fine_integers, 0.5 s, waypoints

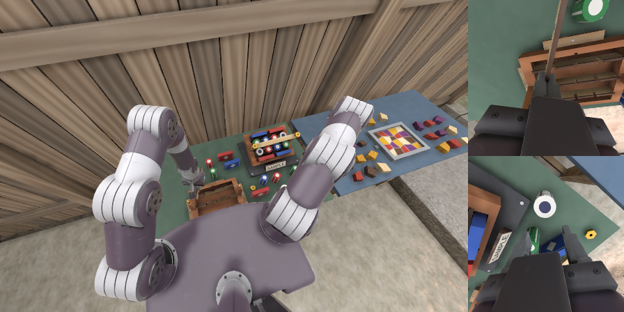R 312 -541 100, 0 0 -100, -72 -69 0, 57. L 352 51 117, 0 0 -100, -36 -93 0, 5. Base. Camera 8 -24 906, 50 -16 -85, -31 -95 0
31230,-54066,9977,28847,-12363,28,5736,35158,5110,11692,-30873,5713,39,532,0,0,0

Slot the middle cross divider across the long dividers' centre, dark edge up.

31234,-54057,9982,28859,-12367,25,5736,26181,-1504,10158,-31363,308,61,35,-6,-14,-1
